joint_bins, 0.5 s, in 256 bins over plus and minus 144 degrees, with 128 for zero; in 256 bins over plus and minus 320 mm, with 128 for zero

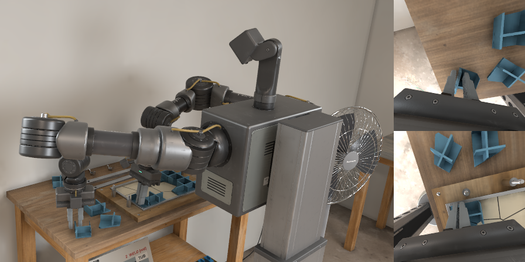R joints 96 -22 -102 87 -67 3 110, 372 187 41, 0 17 -99, 100 0 0, 3. L joints 110 65 -126 124 -70 -3 -60, 391 423 25, 0 0 -100, -44 -90 0, 17. Torso joints 710. Base. Camera -739 1078 808, 66 -67 -33, -69 -72 8

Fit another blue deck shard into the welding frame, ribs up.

128 128 128 128 128 128 128 0 128 128 128 128 128 128 128 39 128 128 128 128
